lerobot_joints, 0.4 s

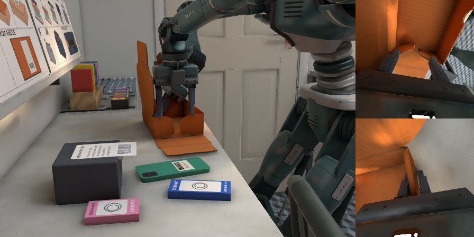R joints 82 33 -117 111 -149 65 -80, 484 -114 19, 59 2 -81, 4 -100 1, 18. L joints 93 26 -110 95 91 -71 -19, 457 86 73, 1 -1 -100, -100 -3 -1, 72. Torso joints 393. Base. Camera 612 1005 302, -17 -95 -26, -98 18 -3
{"right_j1.pos": 82.2, "right_j2.pos": 32.6, "right_j3.pos": -116.8, "right_j4.pos": 110.6, "right_j5.pos": -148.6, "right_j6.pos": 64.8, "right_j7.pos": -80.4, "right_grip.pos": 17, "left_j1.pos": 92.7, "left_j2.pos": 25.7, "left_j3.pos": -109.7, "left_j4.pos": 95.1, "left_j5.pos": 90.9, "left_j6.pos": -70.7, "left_j7.pos": -19.3, "left_grip.pos": 65, "t1.pos": 392.7, "forward.pos": 0.0, "left.pos": 0.0, "turn_left.pos": 0.0}

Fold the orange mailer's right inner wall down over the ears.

{"right_j1.pos": 80.0, "right_j2.pos": 31.4, "right_j3.pos": -117.6, "right_j4.pos": 108.1, "right_j5.pos": -151.2, "right_j6.pos": 64.2, "right_j7.pos": -78.8, "right_grip.pos": 11, "left_j1.pos": 91.6, "left_j2.pos": 25.4, "left_j3.pos": -110.5, "left_j4.pos": 94.6, "left_j5.pos": 90.4, "left_j6.pos": -69.9, "left_j7.pos": -19.7, "left_grip.pos": 67, "t1.pos": 390.2, "forward.pos": -0.1, "left.pos": 0.0, "turn_left.pos": 0.0}
